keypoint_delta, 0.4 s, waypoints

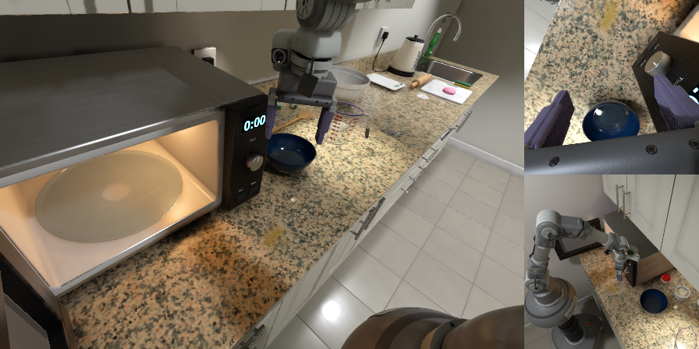R 100 267 458, 0 100 0, -100 0 0, 94. Camera 509, 8 64 76, 99 -13 0

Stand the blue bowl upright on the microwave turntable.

R510503503478501511522501506
